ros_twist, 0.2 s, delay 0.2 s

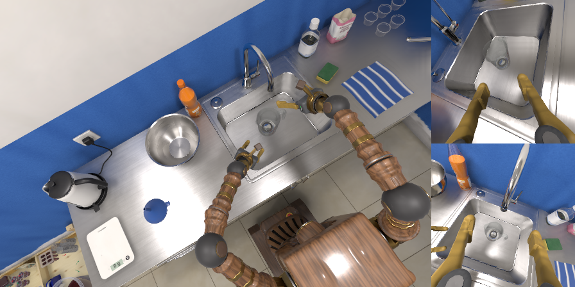R 590 -187 1214, 75 10 -65, 13 -99 0, 100. L 544 5 1014, 39 -59 -71, -88 -47 -9, 55. Camera 264 181 2046, 35 -4 -93, -48 -86 -15

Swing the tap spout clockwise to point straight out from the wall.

finished: true
